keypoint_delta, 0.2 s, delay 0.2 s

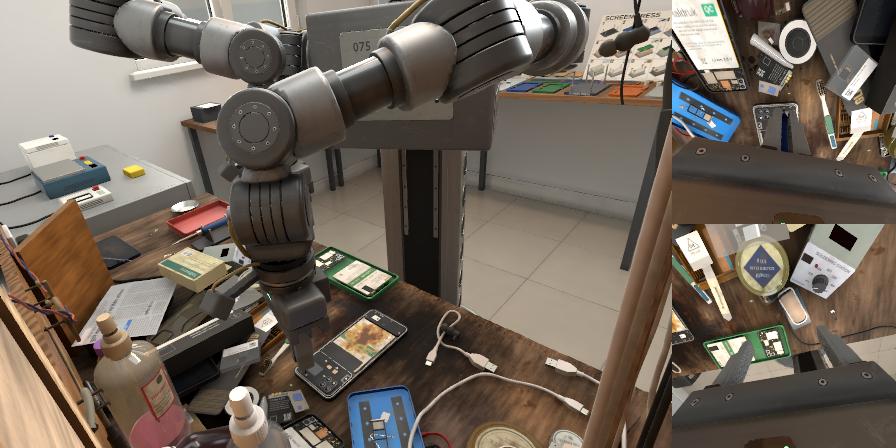R -120 333 637, 0 100 0, -69 0 73, 88. L -86 381 374, -1 100 -1, -45 0 89, 8. Base. Camera 425, -5 47 88, 99 11 0

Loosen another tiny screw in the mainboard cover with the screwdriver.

R500500499 L498503499496500481511500523 B500500500
